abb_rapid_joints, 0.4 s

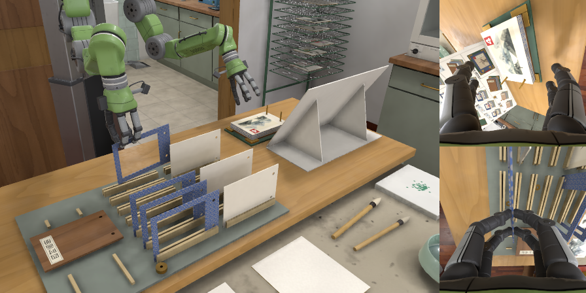R joints 40 -12 70 58 64 -148 46, 420 -465 175, 8 1 -100, 91 -41 7, 0, tips 18 -7 146, 18 6 146, -18 6 146, -18 -7 146. L joints -8 -12 34 91 37 -95 -12, 565 97 116, 52 -21 -83, -51 70 -50, 126, tips 19 74 146, 18 -74 147, -18 -73 147, -18 74 147. Torso joints 812. Base. Camera 978 -1184 651, -33 81 -49, 92 39 2
T_ROB_R: MoveAbsJ [40.2,-11.9,69.8,58.1,64.0,-148.4,46.2], vmax, fine, tool0;
T_ROB_R: g_MoveTo 0.0;
T_ROB_R: Set_thumb [18.5,-6.7,145.7];
T_ROB_R: Set_index [18.4,6.4,145.9];
T_ROB_R: Set_middle [-18.4,6.4,145.9];
T_ROB_R: Set_ring [-18.4,-6.7,145.8];
T_ROB_L: MoveAbsJ [-7.6,-12.2,33.8,91.0,36.6,-94.8,-11.8], vmax, fine, tool0;
T_ROB_L: g_MoveTo 126.1;
T_ROB_L: Set_thumb [18.6,74.0,146.5];
T_ROB_L: Set_index [18.4,-73.5,147.1];
T_ROB_L: Set_middle [-18.4,-73.4,146.6];
T_ROB_L: Set_ring [-18.4,73.6,147.1];
Set_torso [811.8];
Set_base [0.0,0.0,0.0];

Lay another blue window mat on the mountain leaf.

T_ROB_R: MoveAbsJ [31.5,-20.6,79.9,54.6,68.5,-147.2,58.7], vmax, fine, tool0;
T_ROB_R: Set_thumb [18.5,8.8,137.2];
T_ROB_R: Set_index [18.4,-15.4,133.1];
T_ROB_R: Set_middle [-18.4,-16.1,133.7];
T_ROB_R: Set_ring [-18.4,15.7,133.1];
T_ROB_L: MoveAbsJ [-0.2,-28.6,27.0,110.4,45.2,-69.3,-46.3], vmax, fine, tool0;
T_ROB_L: Set_thumb [18.6,73.5,147.0];
T_ROB_L: Set_index [18.4,-72.7,147.4];
T_ROB_L: Set_middle [-18.4,-74.1,146.8];
T_ROB_L: Set_ring [-18.4,73.3,147.0];
Set_base [0.0,-0.1,0.0];
